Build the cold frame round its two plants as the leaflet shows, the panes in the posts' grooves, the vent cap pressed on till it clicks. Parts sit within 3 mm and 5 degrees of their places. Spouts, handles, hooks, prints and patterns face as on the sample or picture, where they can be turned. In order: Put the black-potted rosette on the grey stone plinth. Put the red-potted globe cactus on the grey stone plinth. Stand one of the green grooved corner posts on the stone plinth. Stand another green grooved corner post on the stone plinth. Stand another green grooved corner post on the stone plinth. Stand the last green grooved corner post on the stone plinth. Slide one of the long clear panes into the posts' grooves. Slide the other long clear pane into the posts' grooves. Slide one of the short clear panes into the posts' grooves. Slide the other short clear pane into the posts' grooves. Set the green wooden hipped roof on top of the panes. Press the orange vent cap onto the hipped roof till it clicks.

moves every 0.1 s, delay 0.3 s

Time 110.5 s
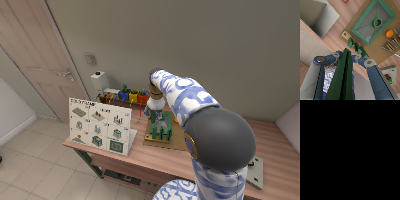C540 R511612354499600501600501504015t500469650i506504646m492504647e529538276

R544512481500491500500
R549516479500490500500
R551517479499490500500
R551517479499490500500
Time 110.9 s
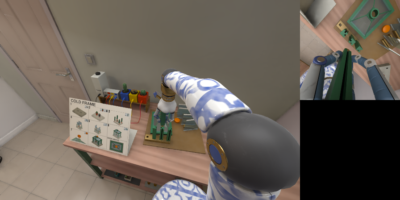C540 R528614347499600501599501515015t500469650i506504646m492504647e538534268

R551516478500490500500
R551516478500490499500
R550516479499490499500
R550517479499490500500
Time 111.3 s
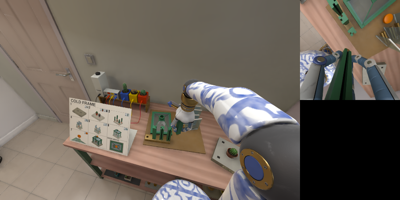C540 R549621338498600500596501529015t500469650i506504646m492504647e545532262

R551517479500490500500
R551517478500490499500
R551517479499490499500
R550516480499490500500
